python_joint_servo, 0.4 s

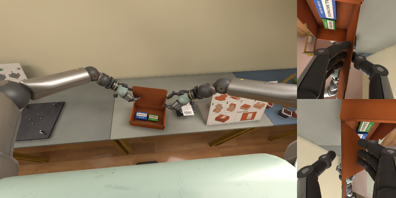R joints 80 65 -109 110 -26 9 -41, 512 -171 173, 23 67 -71, -97 19 -14, 44, tips 0 -31 145, 23 30 146, 0 30 146, -23 30 147. L joints 78 36 -102 81 -38 33 -46, 565 36 176, -12 -76 -64, 99 -15 0, 2, tips 0 13 143, 23 0 146, 0 -6 146, -23 -12 143. Torso joints 925. Base. Head -5 54. Camera 128 -7 762, 58 -5 -81, -8 -100 0
right.servo_j([1.402, 1.140, -1.899, 1.923, -0.455, 0.165, -0.718])
right.gripper.move(0.044)
right.move_thumb(0.000, -0.031, 0.145)
right.move_index(0.023, 0.030, 0.146)
right.move_middle(0.000, 0.030, 0.146)
right.move_ring(-0.023, 0.030, 0.147)
left.servo_j([1.364, 0.634, -1.778, 1.406, -0.657, 0.583, -0.810])
left.gripper.move(0.002)
left.move_thumb(0.000, 0.013, 0.143)
left.move_index(0.023, 0.000, 0.146)
left.move_middle(0.000, -0.006, 0.146)
left.move_ring(-0.023, -0.012, 0.143)
torso.move(0.925)
base.move(0.000, 0.000, 0.000)
head.move(-0.080, 0.948)

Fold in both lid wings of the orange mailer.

right.servo_j([1.360, 1.122, -1.888, 1.908, -0.387, 0.192, -0.726])
right.move_thumb(0.000, -0.032, 0.145)
left.servo_j([1.364, 0.635, -1.778, 1.410, -0.655, 0.577, -0.810])
left.gripper.move(0.000)
left.move_thumb(0.000, -0.005, 0.135)
left.move_index(0.023, 0.022, 0.132)
left.move_middle(0.000, 0.002, 0.142)
left.move_ring(-0.023, -0.007, 0.142)
